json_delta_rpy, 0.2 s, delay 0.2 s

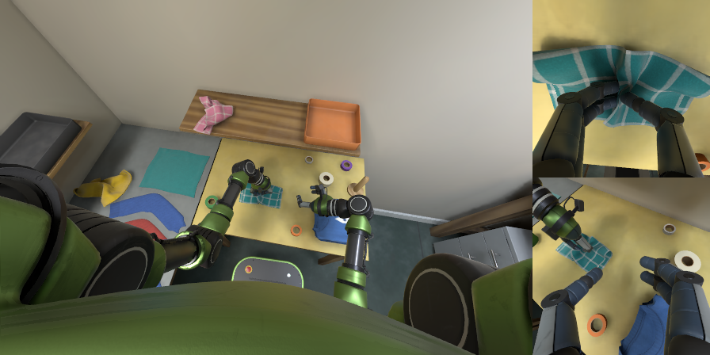R 442 -117 171, 61 43 -67, 57 -82 0, 52, tips 0 -35 145, 12 34 146, -12 34 146. L 486 84 14, 0 2 -100, 0 -100 -2, 0, tips 0 7 139, 12 -10 143, -12 -11 142. Base. Camera 96 8 956, 45 6 -89, 13 -99 0

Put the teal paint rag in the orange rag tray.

{"right": {"position": {"x": -0.4, "y": 0.0, "z": 0.2}}, "left": {"position": {"x": -0.4, "y": -1.4, "z": -1.2}, "thumb": {"thumb_x": 0.0, "thumb_y": -0.1, "thumb_z": -0.4}, "index": {"index_x": 0.0, "index_y": 0.6, "index_z": 1.5}}}
